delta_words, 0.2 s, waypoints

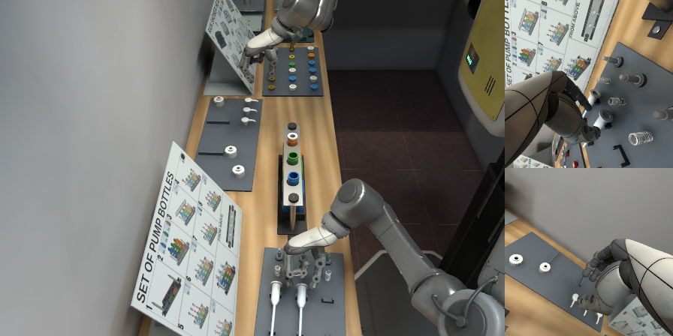R -4 678 1072, 0 100 0, -100 0 4, 33, tips 15 26 134, 26 75 135, 7 75 135, -11 44 71. L 79 854 488, -7 82 -57, 99 0 -12, 19, tips 14 -26 135, 17 -76 136, 7 -47 80, -11 -44 72. Base. Camera 1760, -3 70 71, 100 4 0

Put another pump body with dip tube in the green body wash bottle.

R right 0 open 1t500499500r500500499 L down 13 tipleft 1 open 1t500500500i500500500m500500500r500500499 B500500500
